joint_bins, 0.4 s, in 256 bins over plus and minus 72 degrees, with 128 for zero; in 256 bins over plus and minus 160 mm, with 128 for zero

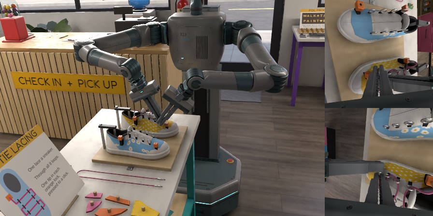R joints 90 39 -95 106 -76 64 -118, 574 -76 925, -7 44 -90, -1 -90 -44, 5. L joints 75 25 -77 98 -90 63 -109, 607 -66 921, 0 -60 -80, 6 -80 60, 5. Torso joints 675. Base. Camera 1765 306 1574, -86 -27 -43, -27 96 -6

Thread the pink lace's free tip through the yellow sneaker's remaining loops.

128 128 128 128 128 128 128 39 128 128 128 128 128 128 128 0 128 128 128 128
